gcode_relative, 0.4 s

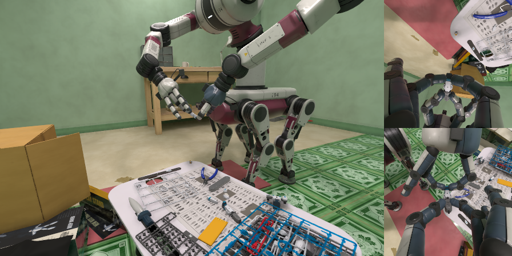R 507 193 503, -53 42 -74, 59 81 3, 6, tips 0 -13 144, 23 77 145, 0 11 146, -23 78 145. L 470 217 468, 38 -47 -80, 64 75 -14, 7, tips 0 14 129, 23 -90 139, 0 -10 131, -23 -91 139. Camera 788 868 608, -39 -89 -24, -91 41 -3

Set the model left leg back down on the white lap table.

T1 G91 G1 X0.0 Y0.0 Z0.0 A0.0 B0.0 C0.0 S8.2
T1 M100 (thumb) 0.0 -20.5 9.0
T1 M100 (middle) 0.0 31.0 16.2
T2 G91 G1 X0.0 Y0.0 Z0.0 A0.0 B0.0 C0.0 S0.0
T2 M100 (index) 0.0 4.6 2.9
T2 M100 (ring) 0.0 4.3 2.9
